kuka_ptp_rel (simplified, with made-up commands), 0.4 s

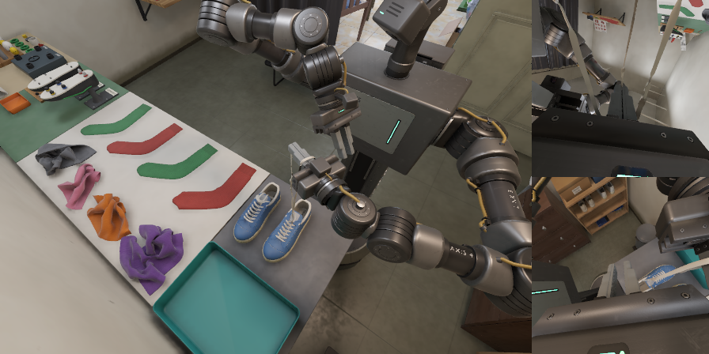R joints 130 23 -76 132 -56 16 -32, 342 23 431, 17 59 -79, 96 -28 0, 14. L joints 95 30 -86 108 -1 31 -83, 435 -71 459, -33 -94 0, 94 -33 0, 0. Torso joints 719. Base. Camera 767 148 920, -41 -39 -83, -65 76 -4

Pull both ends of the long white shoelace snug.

R: PTP_REL {A1 -0.66, A2 5.36, A3 2.20, A4 0.94, A5 1.40, A6 3.25, A7 -4.20}
L: PTP_REL {A1 0.02, A2 -0.09, A3 -0.01, A4 -0.04, A5 -0.02, A6 -0.04, A7 0.01}
